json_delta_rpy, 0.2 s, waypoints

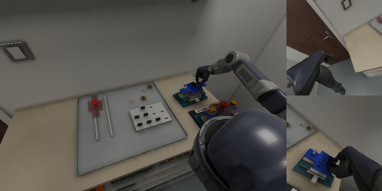R 411 -655 129, 4 0 -100, 98 -20 4, 0, tips 15 37 124, 16 58 125, 7 45 63, -10 42 56, -22 41 51. L 368 450 347, 0 0 -100, -100 0 0, 96, tips 15 12 123, 21 -106 124, 4 -106 125, -13 -107 122, -28 -104 102. Base. Head -34 44. Camera 100 -47 606, 59 -41 -70, -57 -83 0

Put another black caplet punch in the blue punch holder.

{"right": {"position": {"x": 0.2, "y": 0.2, "z": -4.8}, "thumb": {"thumb_x": 1.1, "thumb_y": 11.3, "thumb_z": -3.6}, "index": {"index_x": 1.8, "index_y": -10.3, "index_z": -4.1}, "middle": {"middle_x": 0.0, "middle_y": 0.1, "middle_z": 0.0}, "ring": {"ring_x": -0.1, "ring_y": 0.2, "ring_z": -0.1}, "little": {"little_x": 0.4, "little_y": 0.0, "little_z": -0.1}}, "left": {"position": {"x": 0.0, "y": -0.1, "z": 0.0}, "rotation": {"roll": 0.0, "pitch": -0.1, "yaw": 0.0}}, "base": {"forward": -0.1, "left": -0.1, "turn_left": 0.0}}
